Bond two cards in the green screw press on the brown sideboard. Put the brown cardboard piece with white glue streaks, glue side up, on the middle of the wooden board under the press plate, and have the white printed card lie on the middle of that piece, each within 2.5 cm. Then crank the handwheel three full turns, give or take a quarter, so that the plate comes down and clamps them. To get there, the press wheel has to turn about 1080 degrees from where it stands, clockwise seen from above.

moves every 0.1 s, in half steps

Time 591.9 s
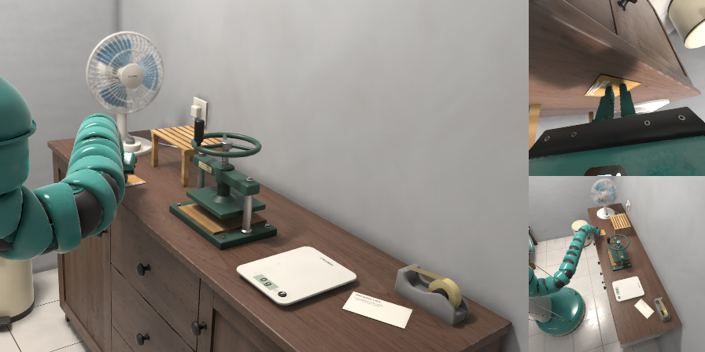C520 R408656647504575566400501505011e416599552

R505508461
R503504471495500502540
R500488483495500502540
R500470494494502498540
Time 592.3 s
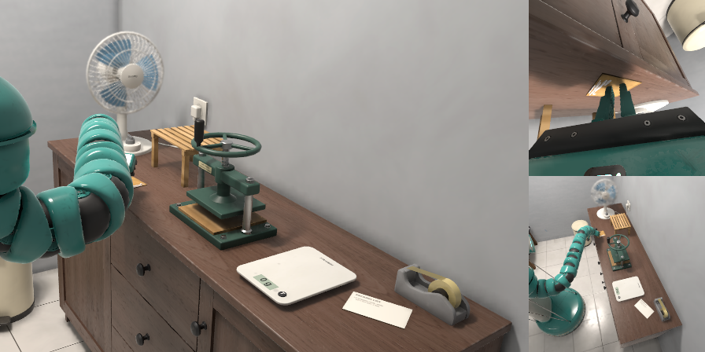C520 R409654642504576565400500506011e419599547

R507462505494514493540
R510468513491524490540
R507468514492532488540
R504466512493536486540
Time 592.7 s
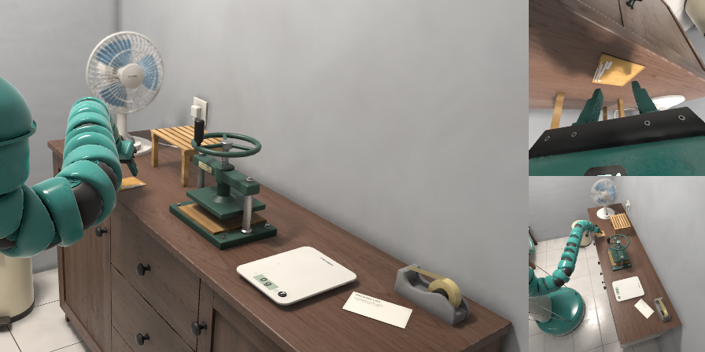C520 R411648645520579558403507523051e412591552

R492462510496538488540
R480464502500538489540
R467464495507540492524
R456466486512538496500
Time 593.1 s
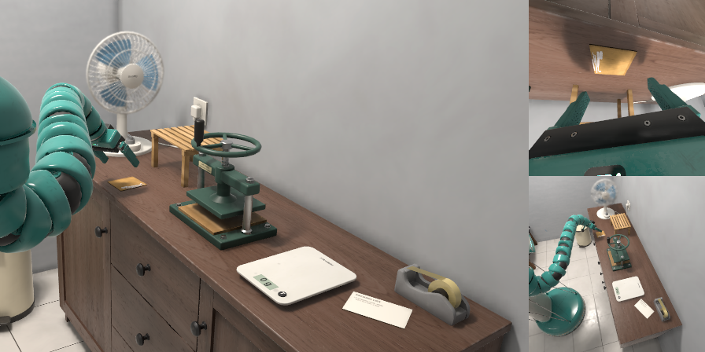C520 R407641645539576552413512548103e396587558

R451472478516536498500
R455482467520534499500
R470490462522532498500
R485502457520526498500
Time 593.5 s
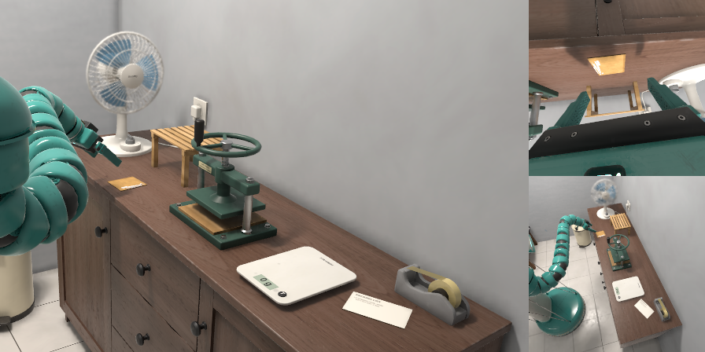C520 R399638640550570551425505566103e385594554

R498506462517520496500
R504504469512514496500e467584474
R504504480508508497500e472572484
hold
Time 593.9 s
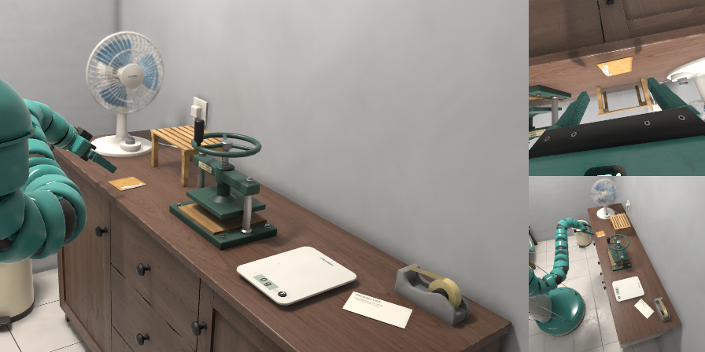C520 R399639634556564552433499574103e380606549

R503496497
hold
hold
hold
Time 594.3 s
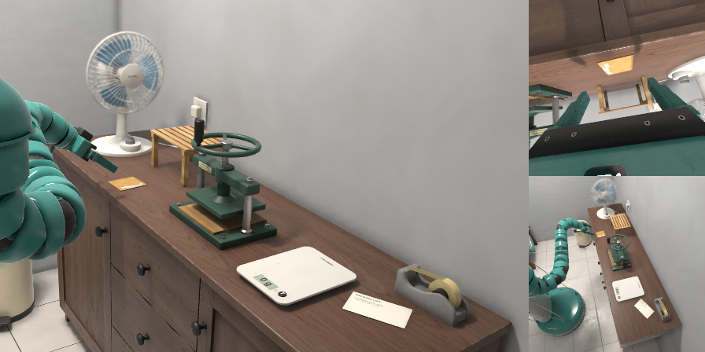C520 R399639634557564552433500574103e380607548

R506512507
R514526514
R521540524500498500500
R525546528
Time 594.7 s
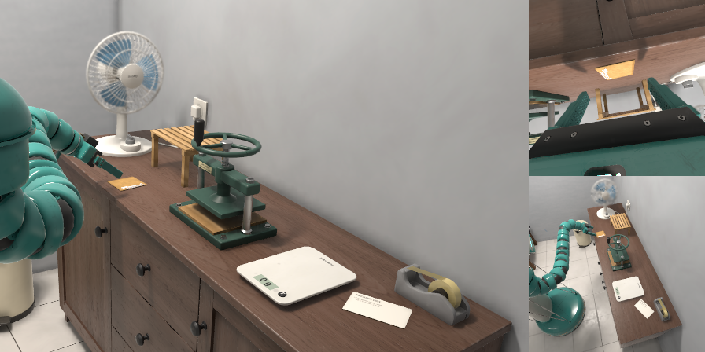C520 R403646637557564552432500574103e381609550

R524546527
R521540522500498500500
R514534514
R508526507
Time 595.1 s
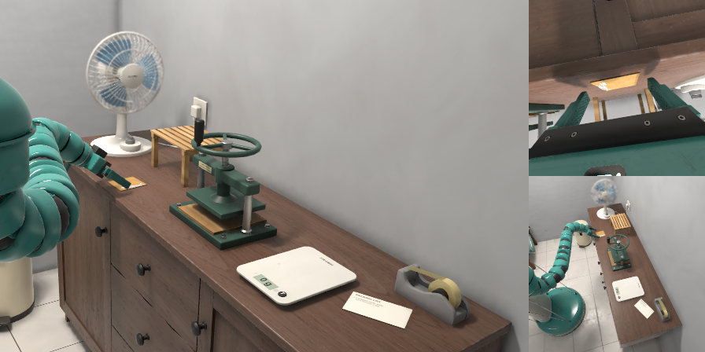C520 R407654642557564552432501573103e383612554

R503512503
hold
R500498500
hold
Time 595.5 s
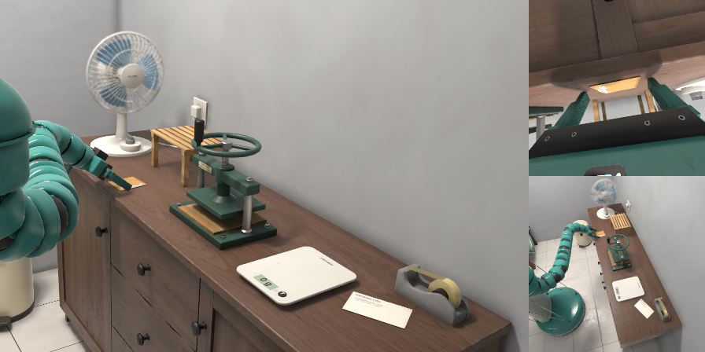C520 R407655642556564552432500573103e384613555

hold
R499498497
hold
R499500497
R499504497
R501504498
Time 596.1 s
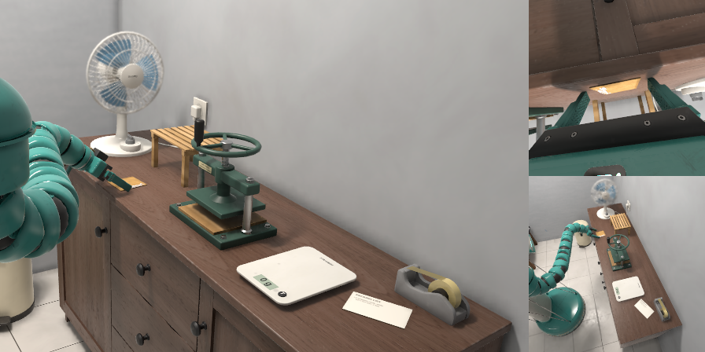C520 R407656642556564552432500573103e384614554

R500504500
R498506499
R499508497
R499498497
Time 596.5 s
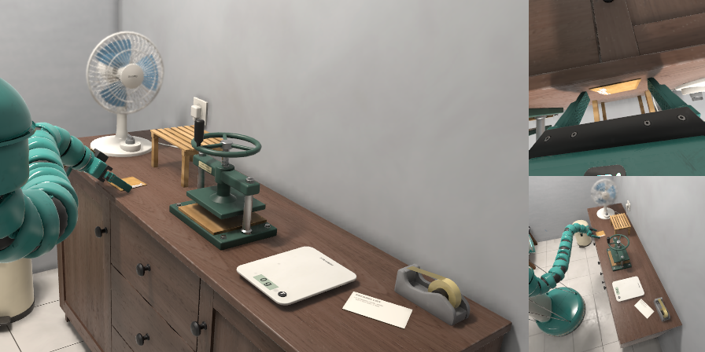C520 R407656642556563553432500573103e384614554

hold
hold
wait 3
R499498497500500500469
hold
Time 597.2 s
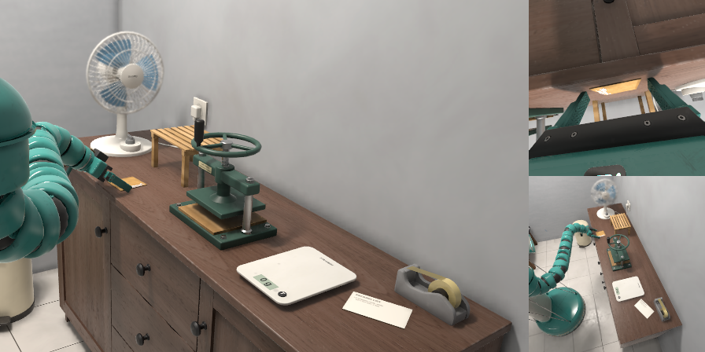C520 R407656642556564552432500573103e384614554

hold
hold
hold
hold
R498492499
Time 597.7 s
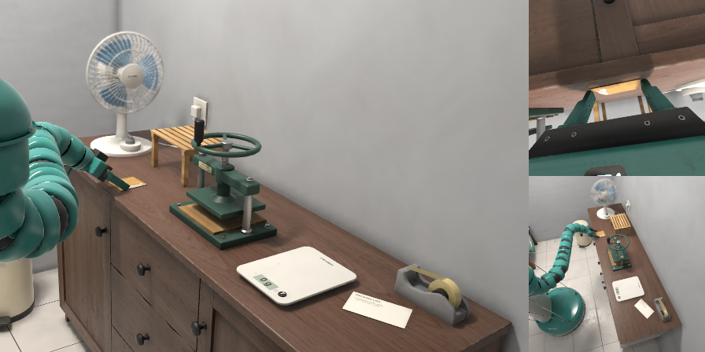C520 R407656642556564552432500573081e384614554

R499480497
R492466493
R484456485
R480454479
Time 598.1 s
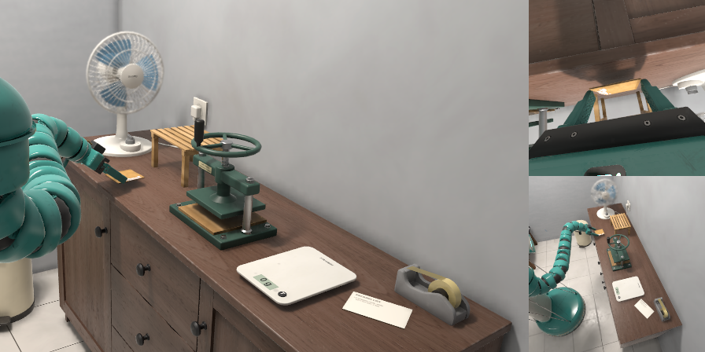C520 R405649640556564553431500573081e383611553

R480460479500500500500
R487472484
hold
R499494497
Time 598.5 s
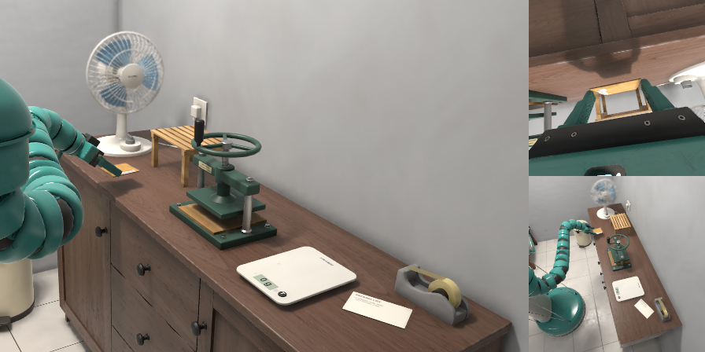C520 R403644638556564553431500573081e382609551

hold
hold
R509498482
R523498464500502500500
R537498440498504499500
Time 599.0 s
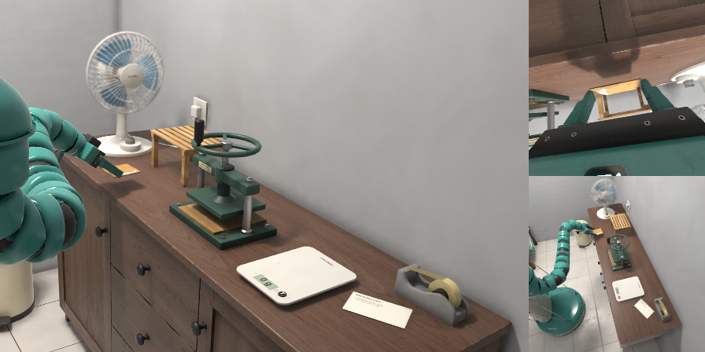C520 R405644635556564553432499573081e383612548

R545494427499504497500
R541492437501504498500e497534449
R534494449499504497500e472538463
R529496456499504497500e458538470
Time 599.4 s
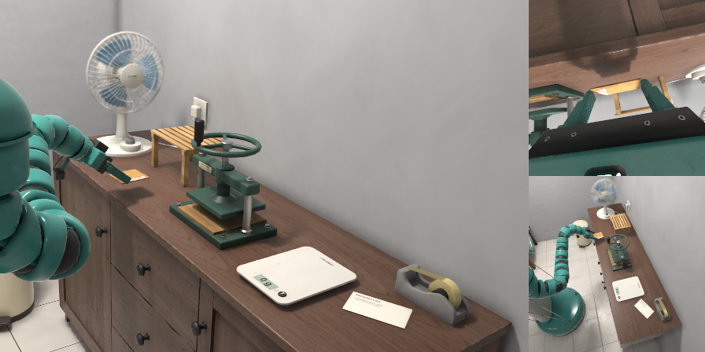C520 R413643622557564552433500574081e383619537

R526496457499504497500e459530473
R532496448499504497500e460526471
R540496432499504497500e456524460
R549494421499506497500e455522456
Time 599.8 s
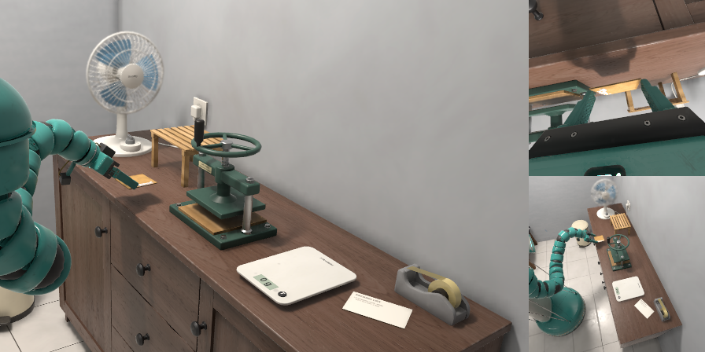C520 R420643611558564551434500575081e374625529

R554496414499506497500e460518460
R556496415499506497500e468520468
R561500413499506497500
R565498410499506497500
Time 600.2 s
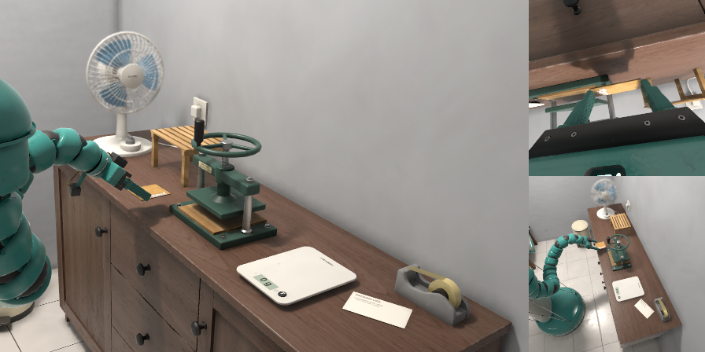C520 R433642594559564549436500577081e368627521

R568502411498506499500
R571504416
R569506426500504500500
R563508435500504500500
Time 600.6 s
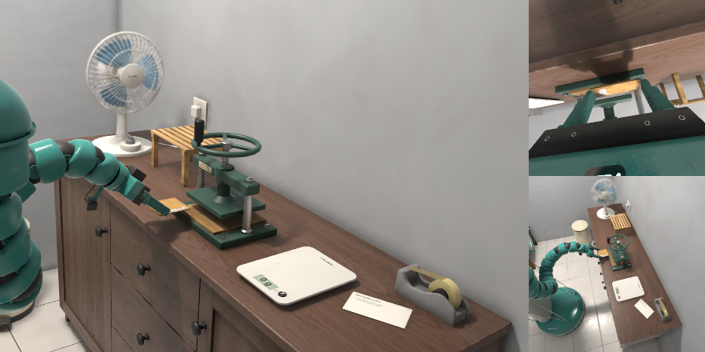C520 R447644576560565548438499578081e369625515

R552506448
R534504464
R518500482
hold
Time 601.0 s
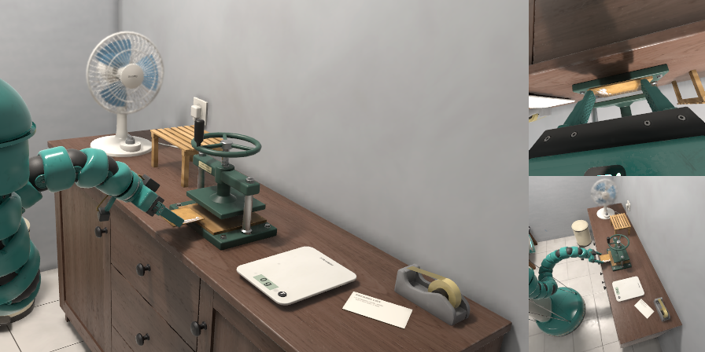C520 R455645568560564547439500579081e371625514

Re520556519
hold
hold
hold
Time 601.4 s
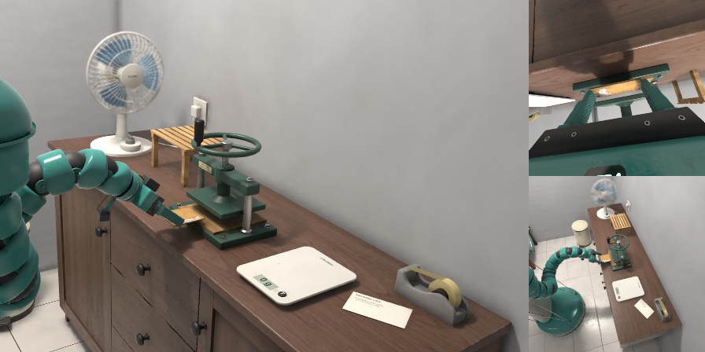C520 R456645568561564547439500579081e374632516

hold
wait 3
R497500501
hold
hold
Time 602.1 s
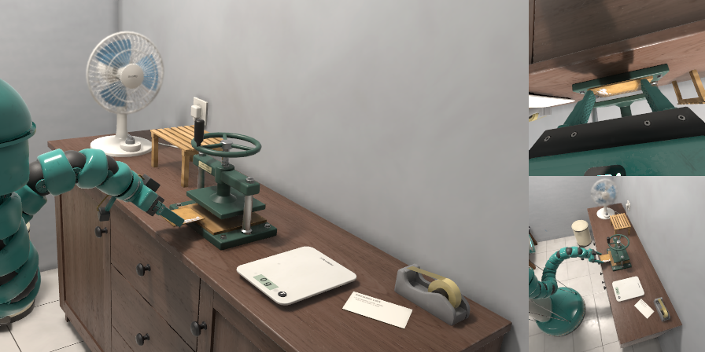C520 R456645569561564547439500579081e374632517

hold
R513500510
R528500520501502498500
R543502533502500496500
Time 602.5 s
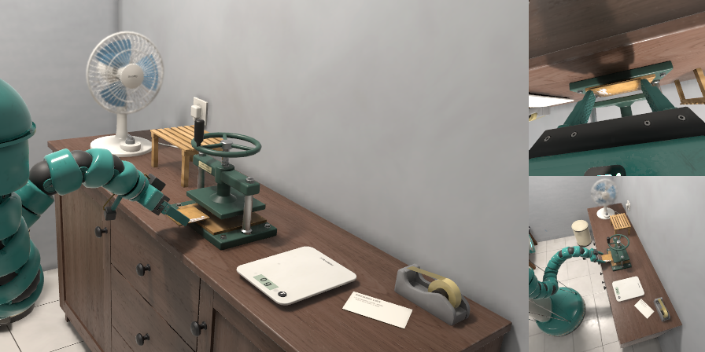C520 R460645572562564546440501580081e377632518

R551502540503500497500
R552504536503500497500e563526526
R545504533503498497500
R534504527
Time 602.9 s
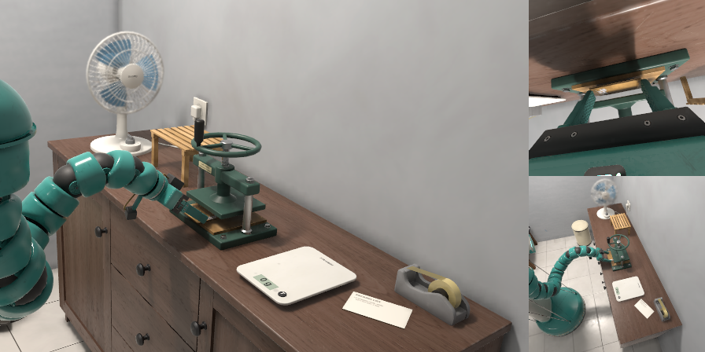C520 R470647579563562547440501580081e389636523

R528506522
R521508517
R516508513502500501512
R510504506
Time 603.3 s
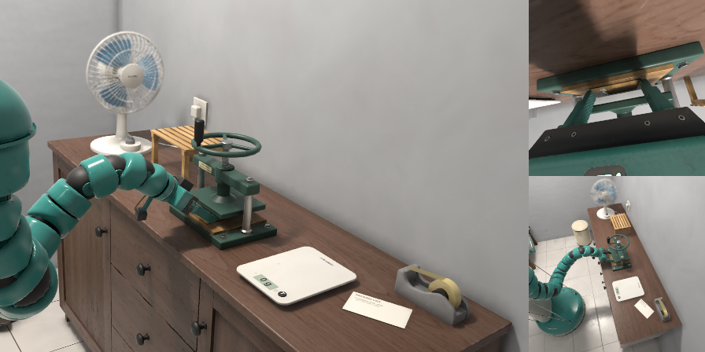C520 R474649583563562547440500580081e395637525

hold
R500498500
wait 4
R500496500
hold
R500496500501500498500
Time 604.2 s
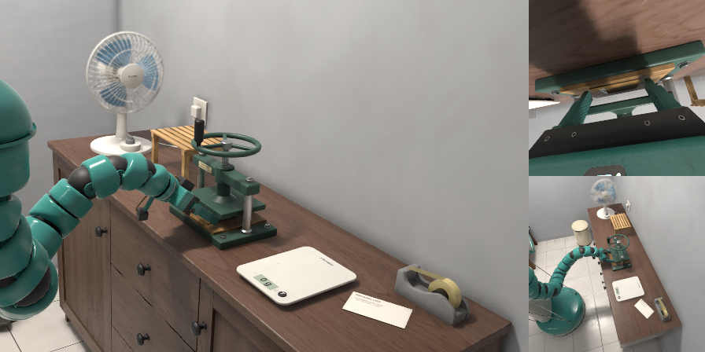C520 R475649583562562548439500580093e395637525

hold
hold
R486488488500500500500
R473478476500500500503
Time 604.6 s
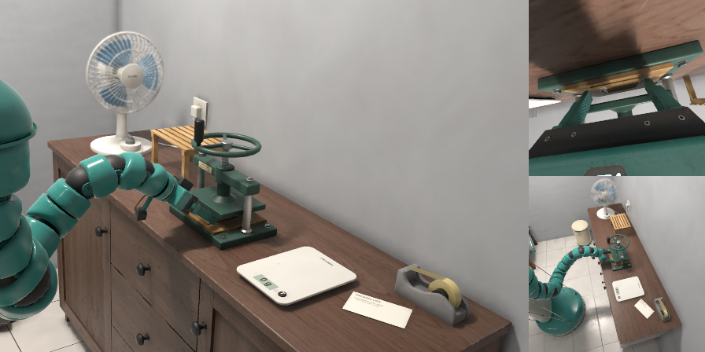C520 R473647581562562548439500580093e394637525

R469466455499504502503
R479460440498510504503
R514458428500520506503
R551464423501526509500
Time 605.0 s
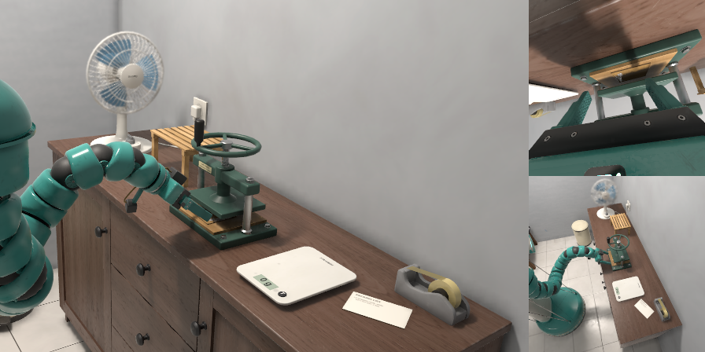C520 R473639569565564542447497585096e390633524

R573470422501530509500e554470520
R581474423498532510500
R584478426498532510500e566458514
R588484428500532511500
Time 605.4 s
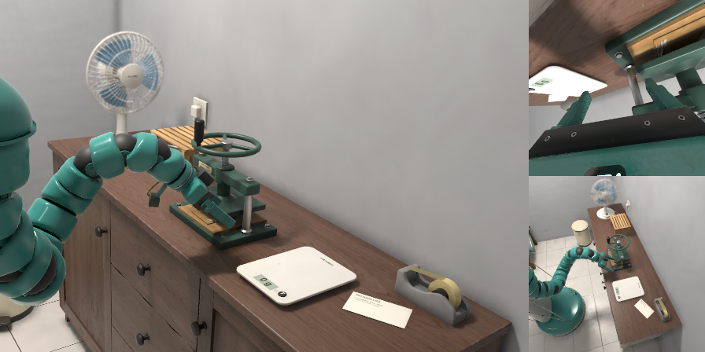C520 R490635553568568527467494594096e402626528

R587490430501532509500
R588498432499532508500
R591500436498530510500
R592500438498530510500e584468489
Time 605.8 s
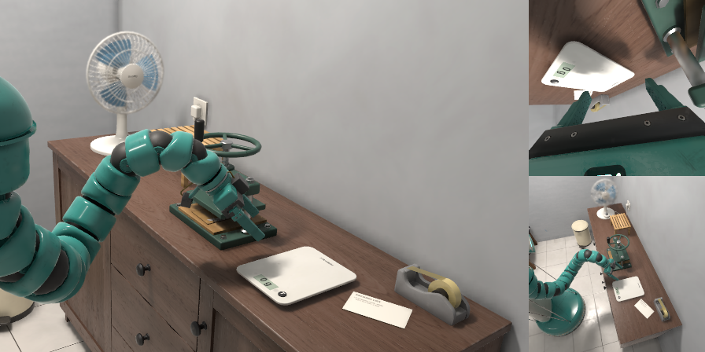C520 R510635539567573511490494599096e422624529

R591504440499530508500
R591502440499530508500
R592506438499532508500
R591508442498532510500
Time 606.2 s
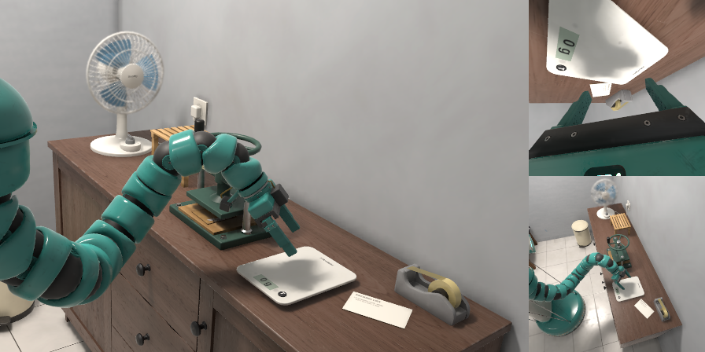C520 R529636526563578494514496599096e443621525

R592508443499530508500
R588508443501530509500
R582508447501528509500e604476447
R575504455501524509500e594466443
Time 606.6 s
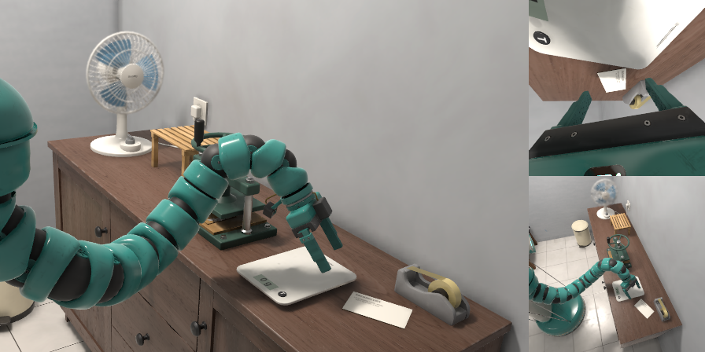C520 R548638514554581480536499593096e468618516

R556504464500518506500
R538502475501514503500
R517500490502506501500
hold
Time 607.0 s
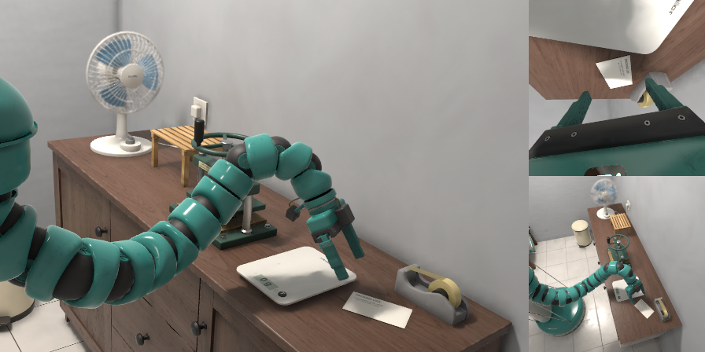C520 R555639510550583475544500590096e479614510

R497498503
hold
R497498501500500500500
R500506500
R508520497
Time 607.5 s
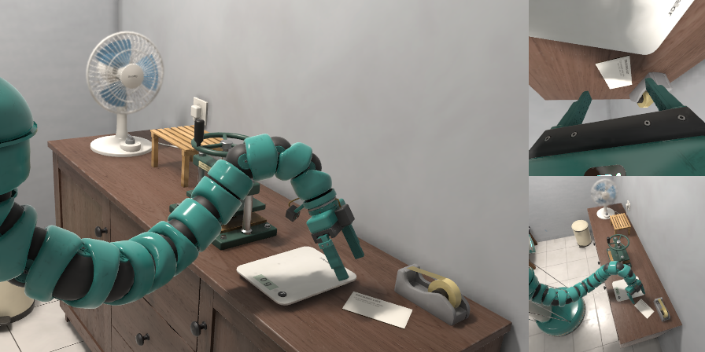C520 R555640510550583476544500590096e479615510

R516536492
R523550486
R525554486
R522548488
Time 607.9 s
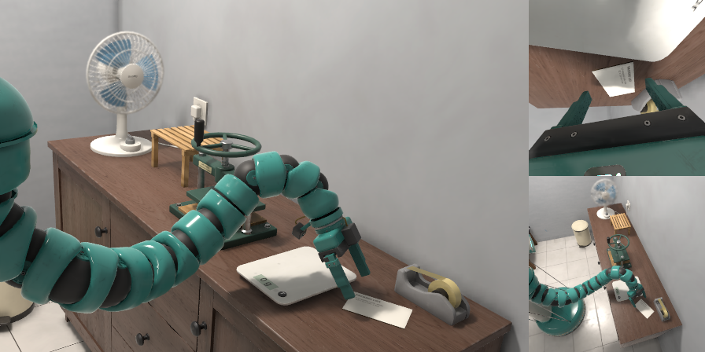C520 R560650508550583475544500590096e482621506

R515540491
R509532493
R506520496
hold
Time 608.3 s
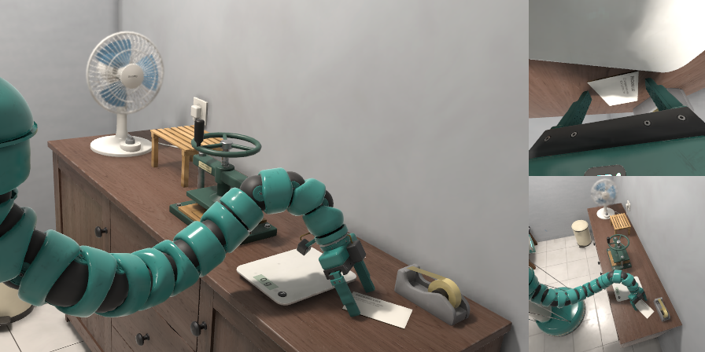C520 R563657506550583475544500590096e483625504

hold
R499500502500500500472
hold
hold
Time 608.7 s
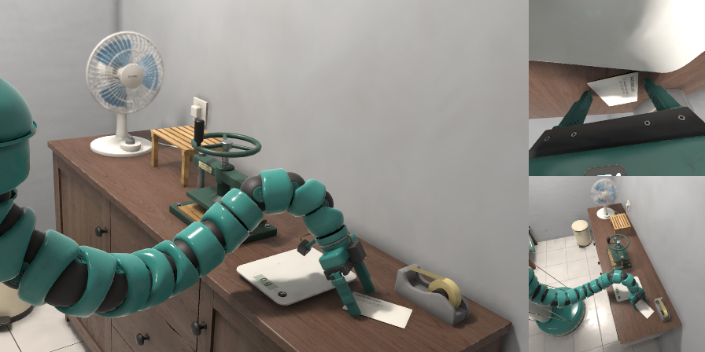C520 R563657506550583476544500590082e484626504

hold
R498500499
hold
R498494499
R498482499500500500490
R498466499
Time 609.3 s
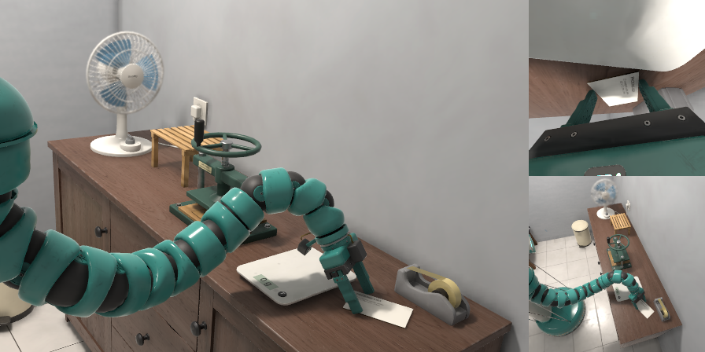C520 R563656506550583476544500590075e484625504

R497454501
R497452501
R497456501
R498468499
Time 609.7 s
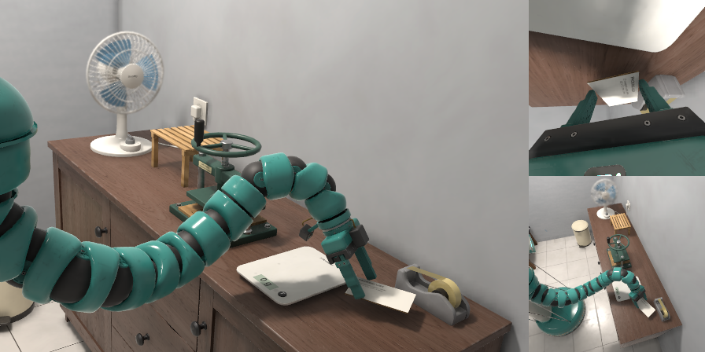C520 R563647506550583476544500590075e485619505

R498484499
hold
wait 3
R497498501
R496498500
